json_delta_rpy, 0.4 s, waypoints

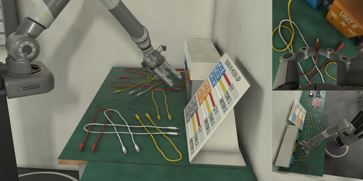R 729 -53 32, 47 -7 -88, 6 -99 11, 3, tips 0 -16 159, 30 126 155, 0 11 161, -30 126 156. Base. Camera -120 -1391 560, 43 83 -35, 89 -46 0

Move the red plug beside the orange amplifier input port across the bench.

{"arm": {"position": {"x": -17.5, "y": 36.2, "z": 1.2}, "rotation": {"roll": 0.8, "pitch": -0.1, "yaw": 27.9}, "grip": 0.00, "thumb": {"thumb_x": 0.0, "thumb_y": 9.0, "thumb_z": -5.7}, "middle": {"middle_x": 0.0, "middle_y": -13.5, "middle_z": -8.0}, "ring": {"ring_x": 0.0, "ring_y": -0.1, "ring_z": 0.1}}, "base": {"forward": 0.2, "left": 0.0, "turn_left": 0.0}}
